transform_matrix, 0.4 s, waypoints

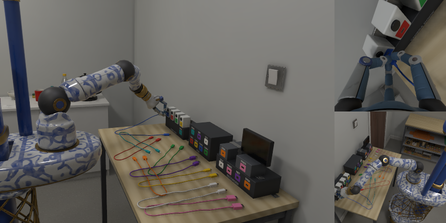R 672 396 92, 73 -2 -69, -69 1 -73, 3, tips 0 -4 141, 11 3 144, -12 2 144. Base. Camera 59 -1051 547, 38 88 -27, 92 -39 4
matrix: -0.023 -0.686 0.727 0.672 -1.000 0.009 -0.024 0.396 0.010 -0.727 -0.686 0.092; gripper: 0.003; thumb: 0.000 -0.004 0.141; index: 0.011 0.003 0.144; middle: -0.012 0.002 0.144
base: 0.000 0.000 0.000

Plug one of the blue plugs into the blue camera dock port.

matrix: -0.026 -0.695 0.719 0.680 -1.000 0.011 -0.025 0.393 0.009 -0.719 -0.695 0.090; gripper: 0.000; thumb: 0.000 -0.002 0.139; index: -0.005 -0.003 0.136; middle: 0.004 -0.004 0.135
